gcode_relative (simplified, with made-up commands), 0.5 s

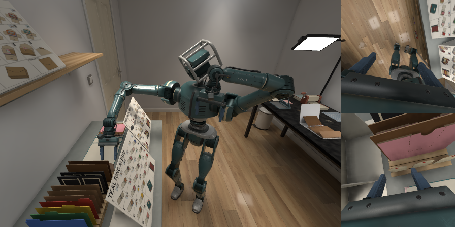R 593 -307 963, 46 31 -83, 55 -83 0, 66. L 313 163 1270, 0 0 -100, 0 -100 0, 110. Base. Camera 971 338 1649, -75 -44 -50, -52 85 2

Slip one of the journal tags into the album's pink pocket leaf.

T1 G91 G1 X11.4 Y7.5 Z-20.6
